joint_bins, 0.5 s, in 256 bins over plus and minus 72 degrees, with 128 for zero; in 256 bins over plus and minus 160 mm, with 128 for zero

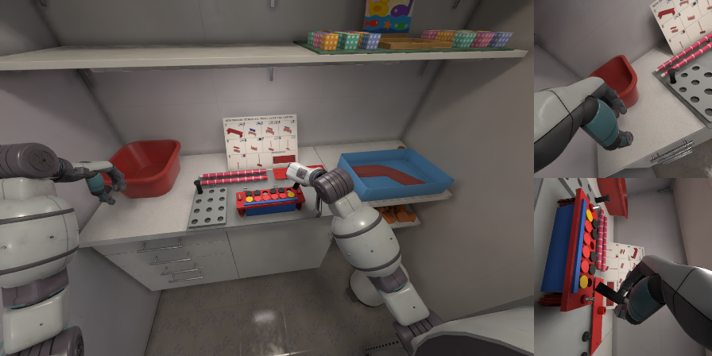R joints 18 26 -11 127 14 -65 -38, 654 -233 1057, 66 -40 -64, 62 77 15, 19, tips 22 37 153, 30 75 154, 6 77 155. L joints 29 29 15 113 33 -102 -1, 616 459 1091, -1 0 -100, -100 1 1, 43, tips 21 -26 153, 30 -89 155, 6 -90 154. Torso joints 564. Base. Head -8 42. Camera 117 -11 1551, 73 -10 -67, -14 -99 0

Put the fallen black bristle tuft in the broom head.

125 126 111 127 103 152 116 9 128 128 128 128 128 128 128 128 128 128 128 128 128 128 128 128 92 128 128 128 128 128 128 128 128 128 128 128 128 128 128 128
